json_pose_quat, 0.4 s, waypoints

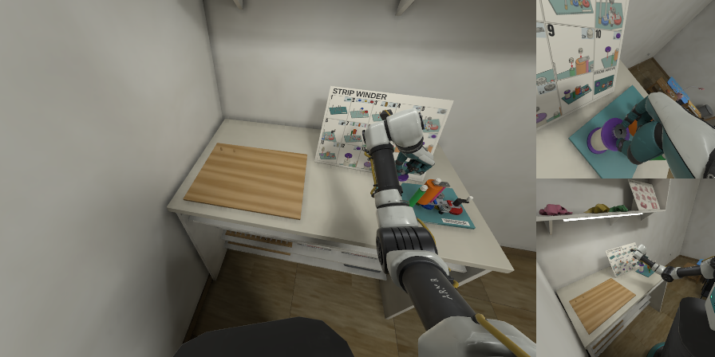R 528 -533 113, 0 0 -100, 1 -100 0, 8, tips 12 31 123, 16 62 125, 6 45 62, -11 43 56, -22 42 51. Base. Head -8 43. Camera 101 -17 598, 68 -10 -72, -14 -99 0
{"arm": {"position": [0.528, -0.533, 0.113], "rotation": [0.000, -1.000, -0.006, 0.001], "gripper": 0.008, "thumb": [0.012, 0.031, 0.123], "index": [0.016, 0.062, 0.125], "middle": [0.006, 0.045, 0.062], "ring": [-0.011, 0.043, 0.056], "little": [-0.022, 0.042, 0.051]}, "base": [0.000, 0.000, 0.000], "head": [-0.141, 0.752]}

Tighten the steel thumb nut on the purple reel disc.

{"arm": {"position": [0.530, -0.531, 0.114], "rotation": [0.002, -1.000, 0.008, 0.000], "gripper": 0.000, "thumb": [0.027, 0.063, 0.109], "index": [0.022, 0.033, 0.112], "middle": [0.006, 0.045, 0.063], "ring": [-0.011, 0.043, 0.055], "little": [-0.021, 0.041, 0.051]}, "base": [0.000, 0.000, 0.001]}
